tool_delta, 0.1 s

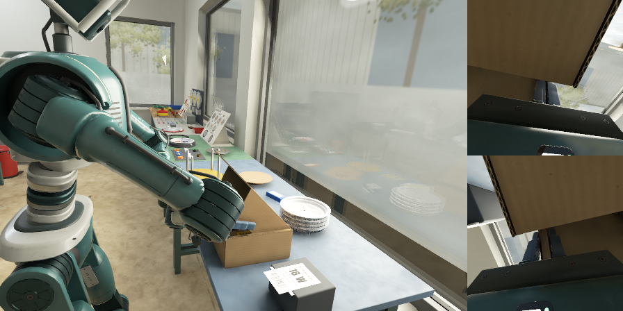R 67 397 719, 92 23 30, -31 -2 95, 20. L 1 386 910, 94 2 33, -33 1 94, 2. Base. Camera 527, 2 26 96, 100 -6 0

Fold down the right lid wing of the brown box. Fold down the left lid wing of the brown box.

R500499500500500500507 L500500501500500501498 B500500500
